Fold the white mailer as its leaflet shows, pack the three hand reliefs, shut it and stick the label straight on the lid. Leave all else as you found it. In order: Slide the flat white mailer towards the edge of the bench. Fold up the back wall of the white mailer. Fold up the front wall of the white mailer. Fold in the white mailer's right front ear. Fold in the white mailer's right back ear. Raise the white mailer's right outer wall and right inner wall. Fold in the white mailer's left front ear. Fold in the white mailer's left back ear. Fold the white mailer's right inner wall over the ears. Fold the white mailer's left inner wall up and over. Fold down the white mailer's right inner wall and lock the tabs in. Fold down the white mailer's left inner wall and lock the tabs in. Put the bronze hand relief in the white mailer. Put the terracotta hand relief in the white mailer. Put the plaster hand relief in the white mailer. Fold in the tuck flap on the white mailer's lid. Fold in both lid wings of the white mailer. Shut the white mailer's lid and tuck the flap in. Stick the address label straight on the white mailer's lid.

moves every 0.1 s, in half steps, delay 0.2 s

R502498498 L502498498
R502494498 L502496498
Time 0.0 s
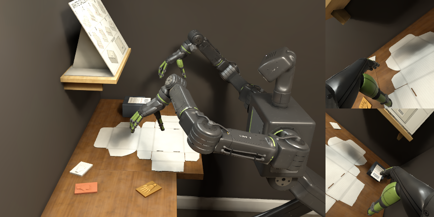C525 R517644657501600499400501499096t515488623i521606624m504606625r487607622l472604602e593645681 L489664554500600499600500501096t515512623i521394624m504394625r487393622l472396602e536632483

R502486498e500490500 L502488498e500490502
R503476497e502480502 L502476498e500478502
R503468497e504470501 L502468498e498468502
R502460500e504462501 L504460499e498462502
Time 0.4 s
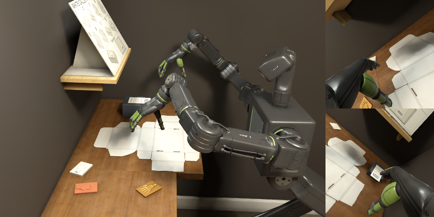C525 R517641657501600499400501499096t515488623i521606624m504606625r487607622l472604602e593642680 L489662554500600499600500501096t515512623i521394624m504394625r487393622l472396602e536629483

R502452500e500456500 L504452499e500456502
R502444498e494456499 L502446498e501452504
R502446498e496456499 L502448498e501454504
R502454498e500458500 L502454498e500458502
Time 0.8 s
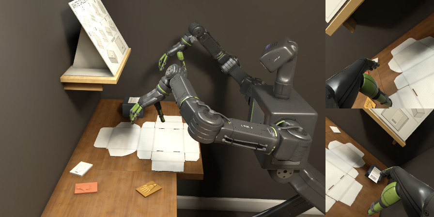C525 R517631657501600499400501499096t515488623i521606624m504606625r487607622l472604602e592633680 L489652554500600499600500501096t515512623i521394624m504394625r487393622l472396602e537619483

R503458497e502460500 L502458498e500460502
R503460497e502464500 L502460498e500462502
R502462498e500466500 L503462497e500464502
R502464498e500468500 L503464497e498466502
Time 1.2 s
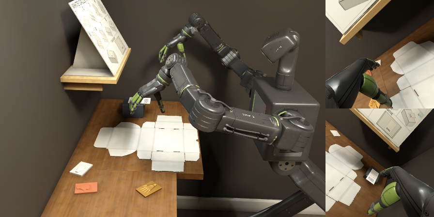C525 R517622657501600499400501499096t515488623i521606624m504606625r487607622l472604602e592624680 L489642554500600499600500501096t515512623i521394624m504394625r487393622l472396602e537610483

R502460498e500464500 L502462498e498464502
R502460498e502460502 L502460498e498462502
R503454497e502458500 L502454498e500456502
R503456497e500460500 L502456498e500458502
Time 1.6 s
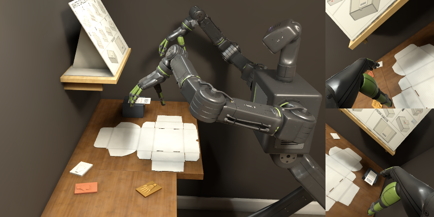C525 R517614657501600499400501499096t515488623i521606624m504606625r487607622l472604602e592616680 L489634554500600499600500501096t515512623i521394624m504394625r487393622l472396602e537602483

R503456497e500460500 L503458497e498460502
R502456498e502458500 L504458499e498460502
R502454498e500458500 L502454498e500458502
R503458497e500460500 L502458498e500460502
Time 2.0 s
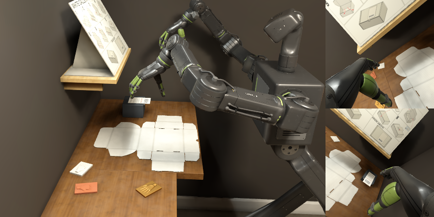C525 R517604657501600499400501499096t515488623i521606624m504606625r487607622l472604602e592606680 L489625554500600499600500501096t515512623i521394624m504394625r487393622l472396602e537593483

R503462497e502462502 L503462497e498462502
R502456498e502458500 L503458497e498458502
R502454498e500458500 L502454498e500458502
R503456497e500460500 L502456498e501460504
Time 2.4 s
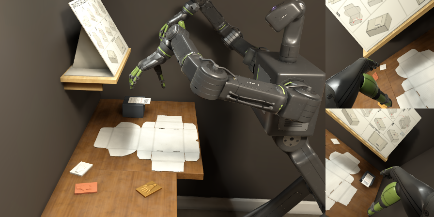C525 R517595657501600499400501499096t515488623i521606624m504606625r487607622l472604602e592597680 L489616554500600499600500501096t515512623i521394624m504394625r487393622l472396602e537584483

R503464497e502466500 L504464499e498466502
R503472497e507468503 L503474497e498470500
R502484498e507478503 L502484498e498480500
hold
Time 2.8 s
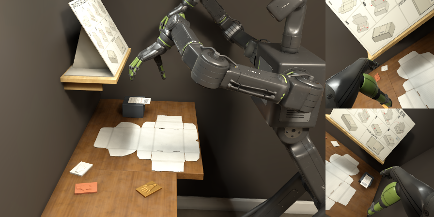C525 R517588657501600499400501499096t515488623i521606624m504606625r487607622l472604602e593589680 L489608554500600499600500501096t515512623i521394624m504394625r487393622l472396602e537576483

hold
hold
R503494497
R503494497
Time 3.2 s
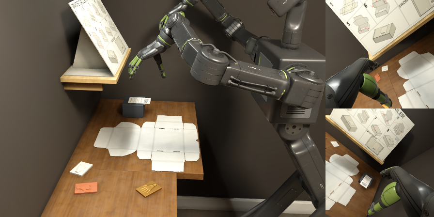C525 R517588657501600499400501499096t515488623i521606624m504606625r487607622l472604602e594588681 L489608554500600499600500501096t515512623i521394624m504394625r487393622l472396602e536575482

L503496497 B499500498
B493501488
B484502471
B474504454
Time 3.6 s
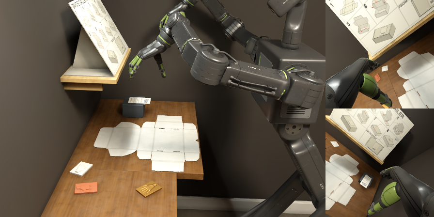C525 R519588658501600499400501500096t515488623i521606624m504606625r487607622l472604602e596588681 L490608556501600499600499500096t515512623i521394624m504394625r487393622l472396602e537575483

B468505443
B465506438
B465506439
B469505445
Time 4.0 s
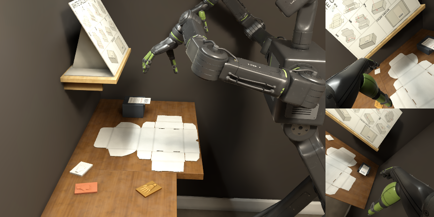C525 R553587671500600499401500517096t515488623i521606624m504606625r487607622l472604602e632588681 L508607575500600499599500483096t515512623i521394624m504394625r487393622l472396602e540574496

B477504458
B486503475
hold
hold
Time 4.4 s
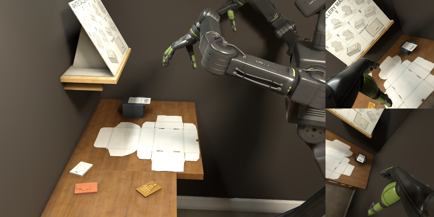C525 R581587676500600499405500530096t515488623i521606624m504606625r487607622l472604602e659588676 L523607588500600499596500471096t515512623i521394624m504394625r487393622l472396602e545575505

hold
hold
hold
hold
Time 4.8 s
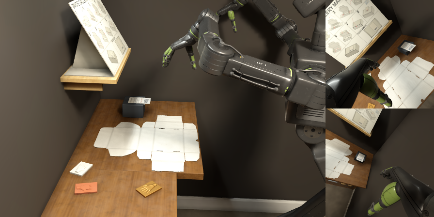C525 R578588677501600499404501530096t515488623i521606624m504606625r487607622l472604602e659588676 L521608588500600499596499471096t515512623i521394624m504394625r487393622l472396602e544575505

hold
hold
hold
hold
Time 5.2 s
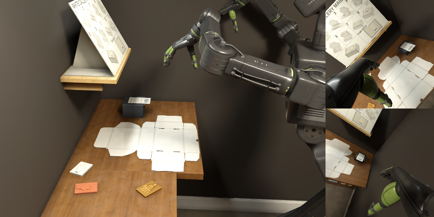C525 R580587677500600499405500530096t515488623i521606624m504606625r487607622l472604602e659588676 L522607588500600499596500471096t515512623i521394624m504394625r487393622l472396602e545575505

hold
L506498499502500500500
L509502502505500495500
L509508506510500490500
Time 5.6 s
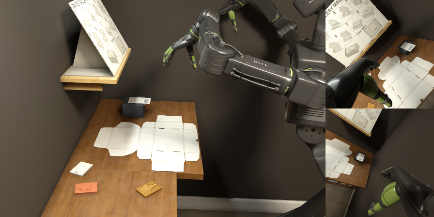C525 R580587677501600499405501530096t515488623i521606624m504606625r487607622l472604602e659588676 L522608588500600500596500471096t515512623i521394624m504394625r487393622l472396602e545575505

L511514512516500486500e496510493
L516518517521498483500e496510491
L523518522524498477500e494520491
L528520527529496471500e494524489
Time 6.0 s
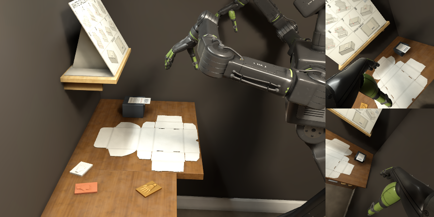C525 R580587677500600499405501530096t515488623i521606624m504606625r487607622l472604602e659588676 L525611592510599511595493471096t515512623i521394624m504394625r487393622l472396602e544577503

L531518530534494466500e493530485
L535514531536492460500e492536483
L537508531540490455500e492538483
L539502531544486448500e493538477
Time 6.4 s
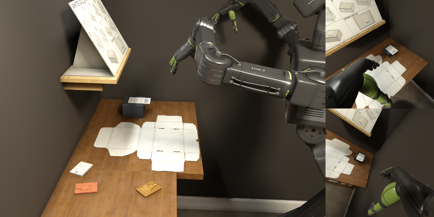C525 R580587677500600499405501530096t515488623i521606624m504606625r487607622l472604602e659588676 L532615600533588535593476471096t515512623i521394624m504394625r487393622l472396602e542583500

L539492531544484439500e495544475
L541480530547480431500e496546480
L543462530548478418500e497548478
L542442526550478406500e500556482
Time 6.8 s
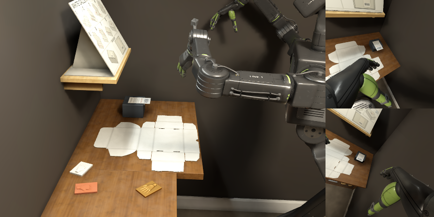C525 R580587677500600499405501530096t515488623i521606624m504606625r487607622l472604602e659588676 L542612609558548566579447469096t515512623i521394624m504394625r487393622l472396602e541593495

L537424521549478396500e502556489
L527412513545482386500e505558493
L511408502540486381500e507558503
L488410492536490378500e509558504
